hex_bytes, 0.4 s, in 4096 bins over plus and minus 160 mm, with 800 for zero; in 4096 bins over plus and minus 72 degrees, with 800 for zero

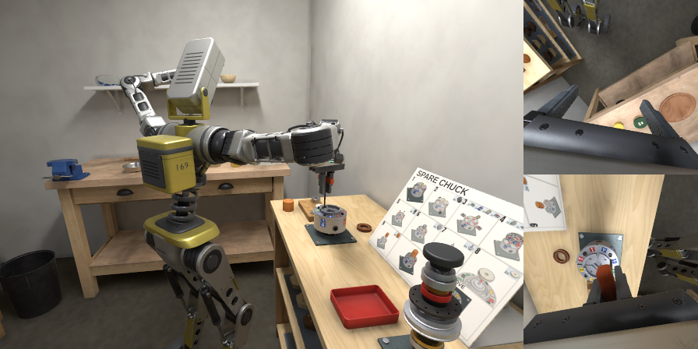R 211 320 878, -1 100 3, -92 0 -38, 15. L -319 98 1386, 0 100 0, -78 0 62, 110. Base. Camera 509, -1 28 96, 100 3 0

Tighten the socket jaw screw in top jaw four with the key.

80B7FD95A80080181CFFF800800800800800800000800800800
